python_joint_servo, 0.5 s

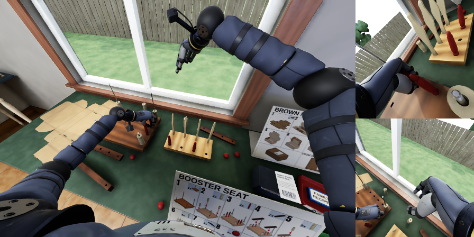R joints 98 14 -77 75 71 -67 65, 645 72 431, -1 38 -92, 99 11 3, 25, tips 15 19 124, 15 74 125, 6 43 74, -10 40 66, -22 39 60. L joints 27 42 -31 86 79 -52 -42, 576 230 81, 13 -16 -98, -61 76 -21, 4, tips 16 -38 124, 23 -50 124, 6 -63 125, -10 -41 57, -22 -41 52. Torso joints 728. Base. Head 7 48. Camera 128 10 677, 66 8 -75, 12 -99 0
right.servo_j([1.707, 0.240, -1.352, 1.312, 1.247, -1.176, 1.135])
right.gripper.move(0.025)
right.move_thumb(0.015, 0.019, 0.124)
right.move_index(0.015, 0.074, 0.125)
right.move_middle(0.006, 0.043, 0.074)
right.move_ring(-0.010, 0.040, 0.066)
right.move_little(-0.022, 0.039, 0.060)
left.servo_j([0.475, 0.734, -0.538, 1.496, 1.374, -0.906, -0.738])
left.gripper.move(0.004)
left.move_thumb(0.016, -0.038, 0.124)
left.move_index(0.023, -0.050, 0.124)
left.move_middle(0.006, -0.063, 0.125)
left.move_ring(-0.010, -0.041, 0.057)
left.move_little(-0.022, -0.041, 0.052)
torso.move(0.728)
base.move(0.000, 0.000, 0.000)
head.move(0.120, 0.846)

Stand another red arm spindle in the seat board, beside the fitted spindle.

right.servo_j([1.707, 0.239, -1.352, 1.311, 1.247, -1.175, 1.134])
right.move_index(0.015, 0.075, 0.125)
right.move_middle(0.006, 0.044, 0.073)
right.move_little(-0.021, 0.039, 0.059)
left.servo_j([0.475, 0.733, -0.538, 1.494, 1.375, -0.906, -0.739])
left.gripper.move(0.028)
left.move_thumb(0.016, -0.025, 0.124)
left.move_index(0.024, -0.070, 0.124)
left.move_middle(0.006, -0.071, 0.125)
left.move_ring(-0.010, -0.041, 0.060)
left.move_little(-0.021, -0.039, 0.055)
head.move(0.121, 0.846)
